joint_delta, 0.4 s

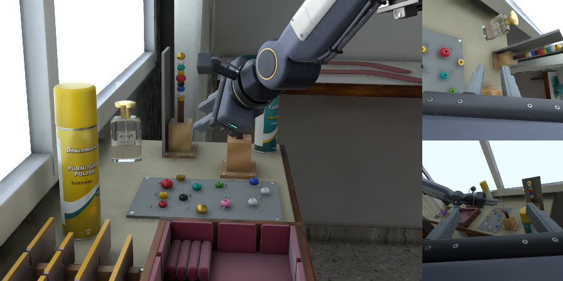R joints 76 -3 -6 140 64 93 39, 278 -301 310, 84 54 -7, 50 -82 -28, 110. L joints -4 55 10 98 126 18 62, 594 -53 128, 53 -67 -52, -18 -69 70, 27. Torso joints 498. Camera 561 888 374, 2 -96 -29, -100 -3 2

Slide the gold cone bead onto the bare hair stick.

R500501500499500501500500 L578601710364338176459500
